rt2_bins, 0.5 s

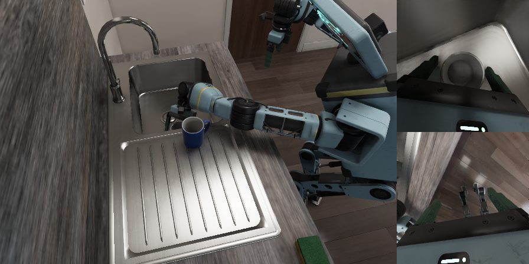R 430 46 1072, 0 0 -100, 0 -100 0, 110. L 679 391 765, -7 57 -82, 99 13 0, 110. Camera 198 963 1714, 34 -52 -78, -84 -54 0

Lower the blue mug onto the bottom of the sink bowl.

0 128 128 128 128 128 128 0 126 123 168 125 127 124 0
